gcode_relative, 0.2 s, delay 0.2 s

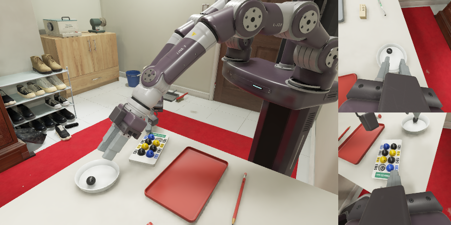R 568 25 808, 30 71 -64, 92 -39 0, 0. L 723 168 854, 66 16 -74, 22 -97 -1, 29. Camera 738 619 1193, -34 -82 -46, -93 37 3

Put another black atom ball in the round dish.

T2 G91 G1 X-37.5 Y-24.2 Z-3.0 A-0.1 B-0.1 C-1.5 S28.8
